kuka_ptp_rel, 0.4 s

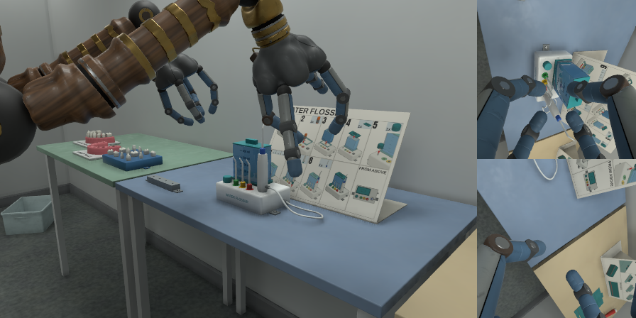R joints 50 -3 -32 127 0 -95 48, 582 -398 264, 47 -14 -87, 30 -90 31, 50, tips 0 -35 179, 146 0 157, 0 35 179, -146 0 158. L joints 14 8 -38 116 4 -95 -104, 639 29 261, 44 -18 -88, 61 78 15, 49, tips 0 35 179, 35 0 179, 0 -34 178, -34 0 178. Torso joints 583. Base. Camera 33 -781 365, 66 71 -23, 73 -68 -1

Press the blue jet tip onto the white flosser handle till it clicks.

R: PTP_REL {A1 -0.02, A2 0.06, A3 -0.03, A4 -0.08, A5 0.00, A6 0.01, A7 0.06}
R: GRIP(50.0)
L: PTP_REL {A1 6.66, A2 -11.43, A3 6.18, A4 6.62, A5 -3.11, A6 2.31, A7 -12.48}
L: GRIP(49.5)
